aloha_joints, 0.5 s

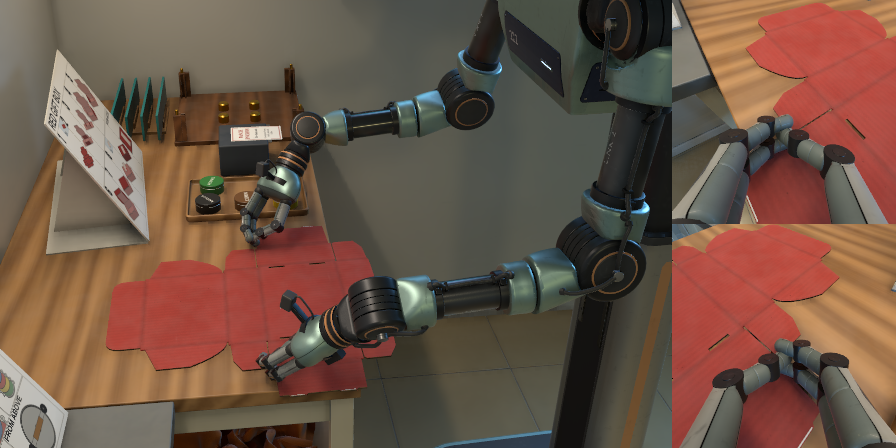R joints 3 14 82 55 -55 28, 551 -215 21, 53 52 -67, 70 -71 0, 0, tips 0 0 141, 12 -1 144, -12 -2 143. L joints 0 4 87 38 -51 41, 555 160 21, 60 -43 -67, -58 -81 0, 0, tips 0 0 142, 12 1 144, -12 2 144. Torso joints 817. Base. Camera 618 1152 834, -14 -86 -50, -99 16 0
[-0.002, 0.066, 1.517, 0.666, -0.882, 0.708, 0.00, 0.000, 0.000, 0.142, 0.012, 0.001, 0.144, -0.012, 0.002, 0.144, 0.046, 0.251, 1.426, 0.968, -0.958, 0.490, 0.00, 0.000, 0.000, 0.141, 0.012, -0.001, 0.144, -0.012, -0.002, 0.143, 0.817, 0.000, 0.000, 0.000]

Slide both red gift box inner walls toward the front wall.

[-0.093, 0.082, 1.620, 0.667, -0.884, 0.732, 0.00, 0.000, -0.021, 0.127, 0.012, 0.020, 0.133, -0.012, 0.020, 0.133, -0.028, 0.272, 1.512, 0.979, -0.959, 0.510, 0.00, 0.000, 0.021, 0.126, 0.012, -0.020, 0.132, -0.012, -0.020, 0.132, 0.817, 0.000, 0.000, 0.000]
